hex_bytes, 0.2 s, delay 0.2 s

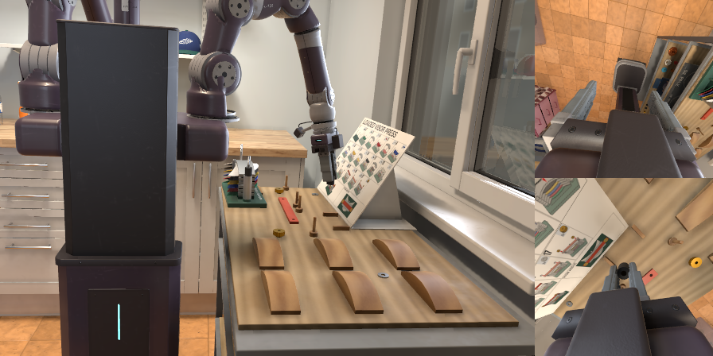R 195 310 1339, 19 98 -11, -49 0 -87, 20. L -487 165 1488, 0 100 0, 99 0 14, 94. Base. Camera 455, 1 24 97, 100 -6 0

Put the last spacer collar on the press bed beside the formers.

5E872372D80E80A7B5FEF800800800800800800000800800800
